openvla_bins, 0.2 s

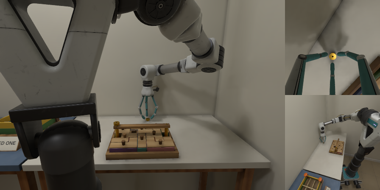R 33 140 911, 1 97 26, 10 25 -96, 39, tips 0 -26 200, 23 13 199, -23 13 199. Base. Camera 382, -1 -97 -24

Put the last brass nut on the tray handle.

128 135 130 128 128 127 45 128 132 128 125 127 128 131 127 128 128 128 128
